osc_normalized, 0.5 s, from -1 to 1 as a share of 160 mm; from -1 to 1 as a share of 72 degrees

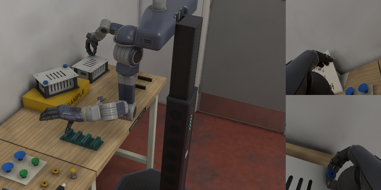R 569 -322 957, 0 1 -100, 93 -37 -1, 17, tips 14 32 124, 24 63 125, 6 64 124, -10 43 56, -22 42 51. L 262 518 1077, 61 21 -77, -72 -26 -64, 96, tips 15 12 123, 21 -106 124, 4 -106 125, -13 -107 122, -28 -104 102. Base. Camera -513 1530 2009, 31 -79 -54, -92 -39 4

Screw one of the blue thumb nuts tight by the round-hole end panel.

[0.006, 0.003, 0.000, -0.003, 0.000, -0.633, 0.96, -0.013, -0.058, 0.019, 0.005, 0.035, 0.009, 0.002, 0.033, 0.014, 0.000, 0.000, 0.000, 0.000, 0.000, 0.000, 0.003, 0.004, -0.003, 0.000, 0.000, 0.000, -1.00, 0.000, 0.000, 0.000, 0.000, 0.000, 0.000, 0.000, 0.000, 0.000, 0.000, 0.000, 0.000, 0.000, 0.000, 0.000, 0.000, 0.000, 0.000]
